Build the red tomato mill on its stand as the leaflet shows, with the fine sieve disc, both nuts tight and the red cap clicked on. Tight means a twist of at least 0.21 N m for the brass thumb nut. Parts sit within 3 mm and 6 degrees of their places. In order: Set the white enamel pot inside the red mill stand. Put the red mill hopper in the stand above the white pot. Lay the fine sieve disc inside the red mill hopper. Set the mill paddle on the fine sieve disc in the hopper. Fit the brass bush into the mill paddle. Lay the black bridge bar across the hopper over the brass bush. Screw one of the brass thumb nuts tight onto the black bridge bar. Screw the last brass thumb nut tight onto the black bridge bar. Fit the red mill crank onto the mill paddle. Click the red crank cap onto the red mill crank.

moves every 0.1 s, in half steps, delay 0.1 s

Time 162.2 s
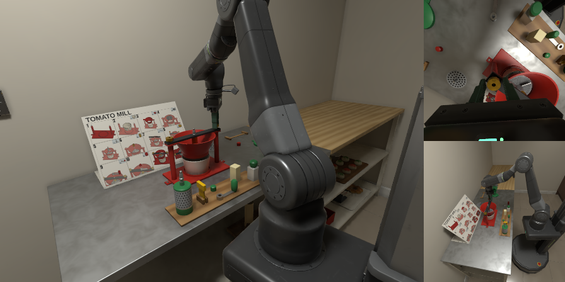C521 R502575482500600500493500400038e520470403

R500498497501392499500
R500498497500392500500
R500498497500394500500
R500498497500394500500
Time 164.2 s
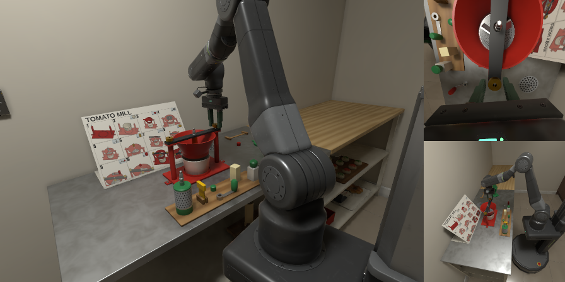C521 R502575482500600500422500562038e520470403

R501498496500392500500
R500498497500396500500
R500498497501430499500
R500498497501472499500
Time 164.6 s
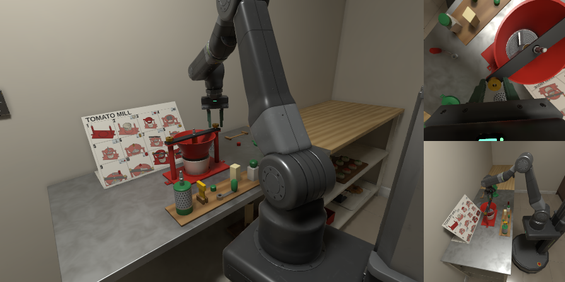C521 R502575482500600500401500489038e520470403

hold
R501498499
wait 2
R500498497500500500462
hold
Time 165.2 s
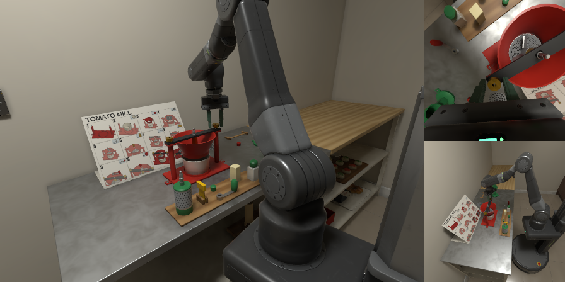C521 R502575482501600500401501484038e520470403

hold
hold
hold
hold
R500498497501518501500
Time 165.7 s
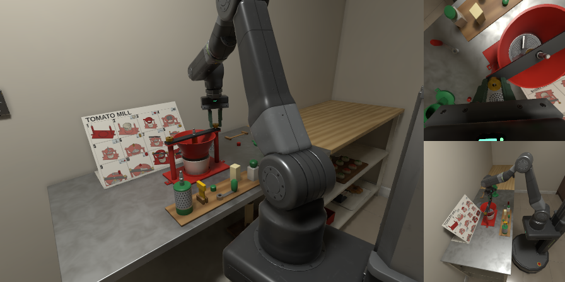C521 R502575482501600500401501483028e520470403

R500498497501560501500
R501498496500594500500
R501498496499606501500
R501498496501606501500
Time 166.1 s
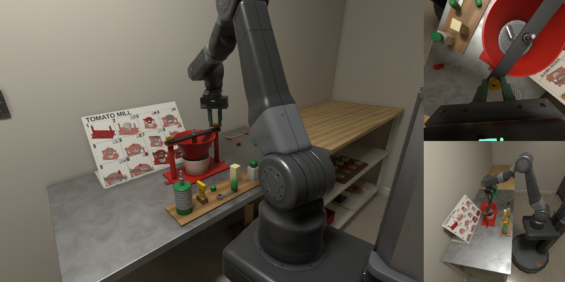C521 R502575482501600500406501534028e520470403

R503498497501606501500
R503498497500608500500
R503498497500608500500
R501498496500608500500
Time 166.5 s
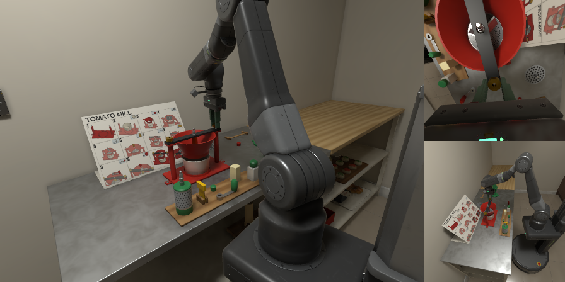C521 R501575482500600500460500592028e520470403

R503498494500608500500
R503498494501608501500
R503498494501608501500
R503498494499608501500
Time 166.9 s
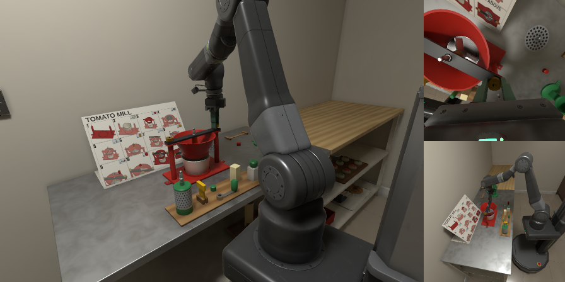C521 R501575482500600500540500592028e520470403

R503498494499608501500
R503498494500608500500
R501498493499608501500
R501498493499606501500
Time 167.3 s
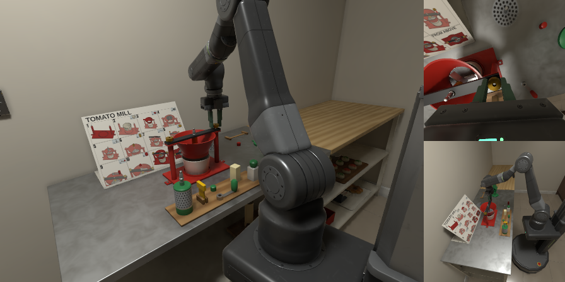C521 R501575482500600501594500533028e520470403

R501498493499606501500
R501498493499608501500
R501498493499608501500
R501498493500608503500
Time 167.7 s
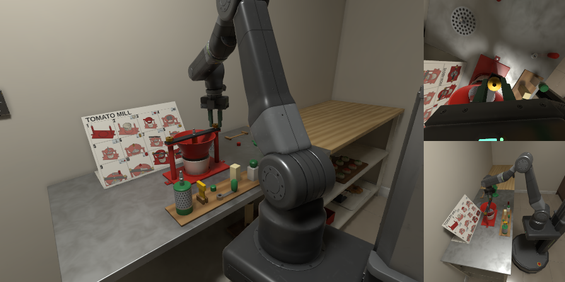C521 R502575482500600500588500453028e520470403

R501498493500608503500
R500498494500608503500
R500498494499608501500
R500498494500608500500
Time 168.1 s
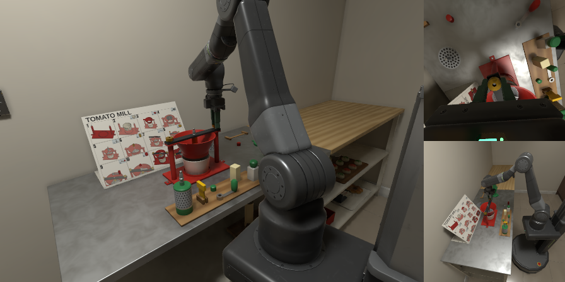C521 R502575482500600500526500403028e520470403

R500498494501608501500
R500498494501606501500
R498498496500606500500
R498498496500590500500
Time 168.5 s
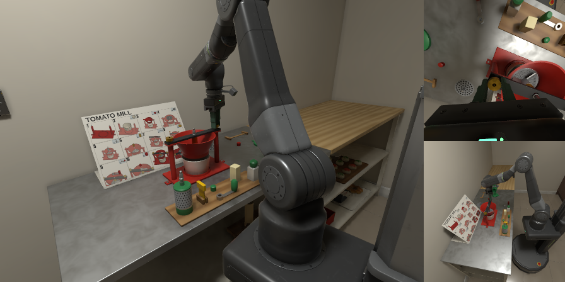C521 R502575482501600500447500415028e520470403

R498498496501550501500
hold
hold
R500498497500498500510
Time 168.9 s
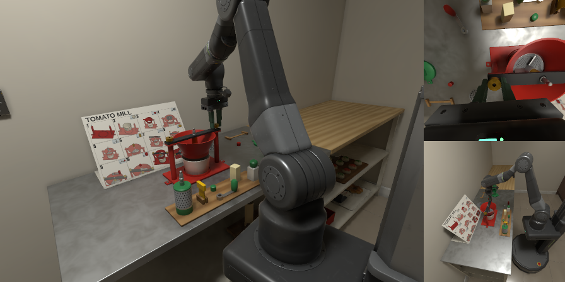C521 R502575482500600500423500437028e520470403

hold
hold
hold
R500500497500498500500
R500500497500464500500
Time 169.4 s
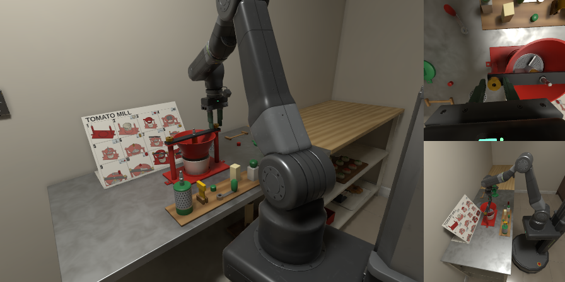C521 R502575482500600500423500436038e520470403

R500498497500420500500
R501498496500398500500
R503498497500392500500
R501498499500392500500
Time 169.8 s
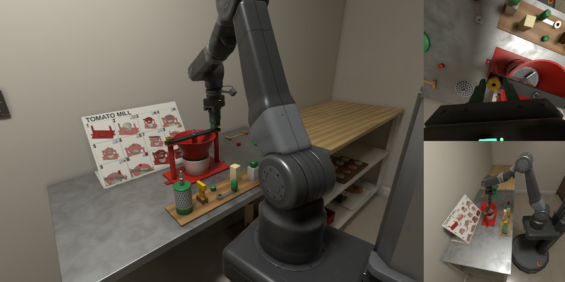C521 R502575482500600500463500407038e520470403

R500498497500392500500
R500498497500392500500
R500498497500392500500
R500498497500392500500
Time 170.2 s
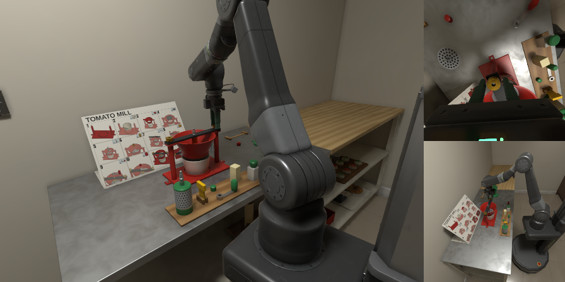C521 R502575482500600500544500410038e520470403

R500498497500394500500
R501498499500394500500
R501498499500392500500
R501498496500392500500
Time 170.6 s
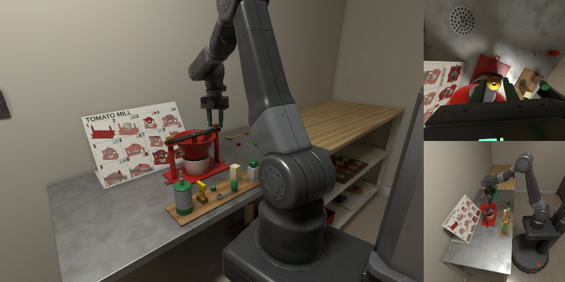C521 R502575482500600500596500470038e520470403

R501498496500392500500
R500498497501392499500
R500498497501392499500
R500498497500392500500
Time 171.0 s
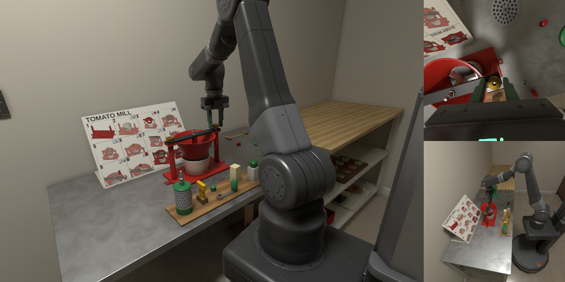C521 R502575482500600500586500550038e520470403

R501498499500394500500
R501498499500394500500
R501498496500392500500
R501498496500392500500
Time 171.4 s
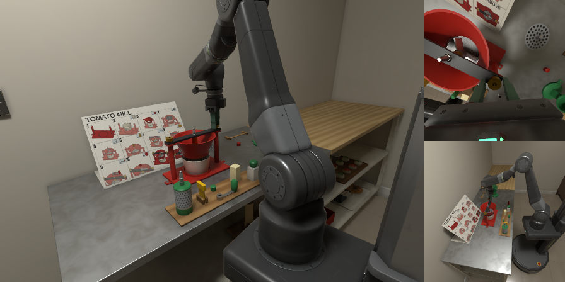C521 R502575482500600499522501597038e520470404

R500498497501392499500
R500500497501392499500
R500500497500392500500
R501498499500394500500
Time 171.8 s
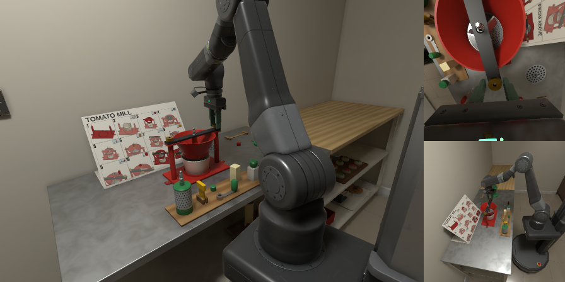C521 R502575482501600500443501582038e520470403

R501498499500394500500
R501498496500392500500
R501498496500394500500
R500498497500430500500
